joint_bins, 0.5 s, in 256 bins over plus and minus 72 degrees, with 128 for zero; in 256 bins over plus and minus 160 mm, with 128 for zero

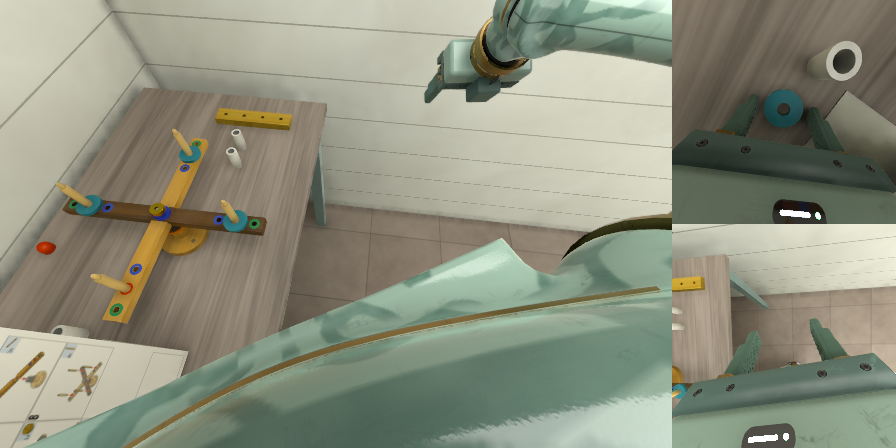R joints 79 83 -76 134 90 -98 -77, 412 -380 317, 47 -17 -86, -35 -94 -1, 68. L joints 30 82 -78 96 73 -31 -156, 316 497 14, 25 -4 -97, -18 -98 0, 68. Torso joints 420. Base. Camera 99 -25 638, 43 -18 -89, -39 -92 0

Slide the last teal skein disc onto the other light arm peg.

128 128 128 128 128 128 128 159 128 128 128 129 126 128 130 94 128 128 128 128
